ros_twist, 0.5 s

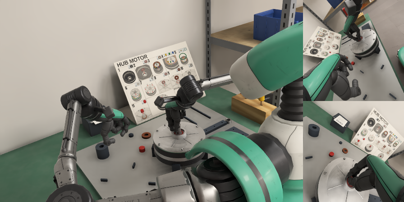R 480 15 143, 0 0 -100, 98 -19 0, 1, tips 16 38 124, 24 51 126, 7 57 126, -10 40 66, -21 39 59. L 485 237 191, -1 0 -100, -31 95 0, 16, tips 17 -25 106, 17 -69 108, 6 -44 74, -10 -40 66, -21 -39 60. Base. Camera -269 554 742, 76 -46 -46, -56 -83 -9

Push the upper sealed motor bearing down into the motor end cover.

right_twist: {linear: {x: 0.001, y: 0.001, z: -0.014}, angular: {x: 0.00, y: 0.00, z: 0.00}}
right_gripper: {position: 0.000}
right_thumb: {thumb_x: 0.003, thumb_y: 0.040, thumb_z: -0.014}
right_index: {index_x: -0.005, index_y: -0.015, index_z: -0.007}
right_middle: {middle_x: -0.001, middle_y: -0.014, middle_z: -0.007}
right_ring: {ring_x: 0.000, ring_y: 0.000, ring_z: -0.010}
right_little: {little_x: 0.001, little_y: 0.000, little_z: -0.006}
left_twist: {linear: {x: 0.000, y: 0.000, z: 0.000}, angular: {x: 0.00, y: 0.00, z: 0.00}}
left_gripper: {position: 0.016}
left_thumb: {thumb_x: 0.000, thumb_y: 0.000, thumb_z: 0.000}
left_index: {index_x: 0.000, index_y: 0.000, index_z: 0.000}
left_middle: {middle_x: 0.000, middle_y: 0.000, middle_z: 0.000}
left_ring: {ring_x: 0.000, ring_y: 0.000, ring_z: 0.000}
left_little: {little_x: 0.000, little_y: 0.000, little_z: 0.000}
cmd_vel: {linear: {x: 0.000, y: 0.000}, angular: {z: 0.000}}
